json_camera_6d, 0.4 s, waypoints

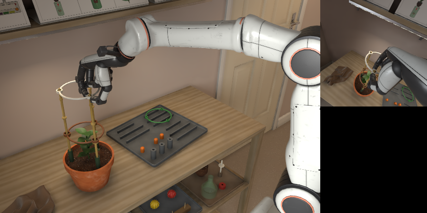R -219 -19 994, -25 89 38, -72 -43 55, 5, tips 25 46 154, 26 82 156, 9 64 89, -14 60 79, -31 59 72. Camera 887, 1 -85 -52
{"arm": {"position": [-0.219, -0.019, 0.994], "rotation": [-0.651, 0.134, -0.748, -0.717, -0.433, 0.546], "gripper": 0.005, "thumb": [0.025, 0.046, 0.154], "index": [0.026, 0.082, 0.156], "middle": [0.009, 0.064, 0.089], "ring": [-0.014, 0.060, 0.079], "little": [-0.031, 0.059, 0.072]}}

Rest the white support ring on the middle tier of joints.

{"arm": {"position": [-0.218, 0.017, 1.016], "rotation": [-0.651, 0.133, -0.747, -0.716, -0.433, 0.547], "gripper": 0.000, "thumb": [0.025, 0.053, 0.152], "index": [0.027, 0.075, 0.153], "middle": [0.009, 0.063, 0.089], "ring": [-0.015, 0.060, 0.080], "little": [-0.030, 0.059, 0.073]}}
